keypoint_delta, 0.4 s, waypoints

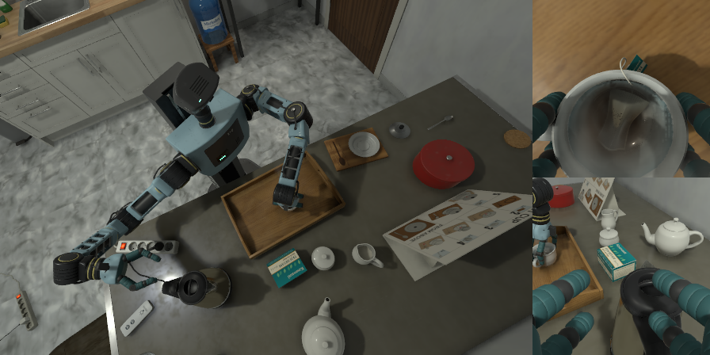R -434 715 50, 93 37 0, 1 -1 -100, 45, tips 19 -30 131, 19 31 131, -19 30 131, -19 -30 131. L -26 971 340, 4 97 24, 99 0 -15, 76, tips 19 46 131, 19 -46 131, -19 -47 131, -19 45 131. Base. Camera 1781, -11 90 42, 99 13 0

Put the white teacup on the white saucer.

R500500500500500495500500504t500500500i500500500m500500500r500500500 L500500500490500501511500498t500495500i500507500m500507500r500492500
